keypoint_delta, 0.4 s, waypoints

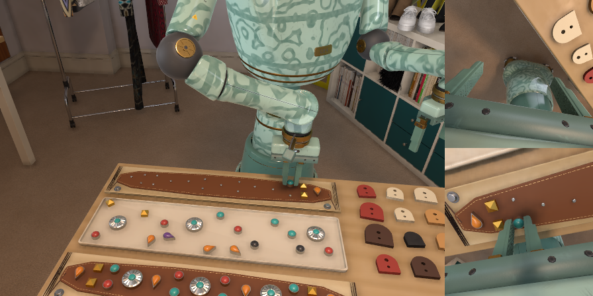R 171 592 710, 0 100 0, -99 0 13, 17. L 544 527 791, 0 100 0, -88 0 -48, 110. Base. Camera 628, 0 57 82, 100 1 0

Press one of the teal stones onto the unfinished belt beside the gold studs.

R498517503482500501516500496 L500500500
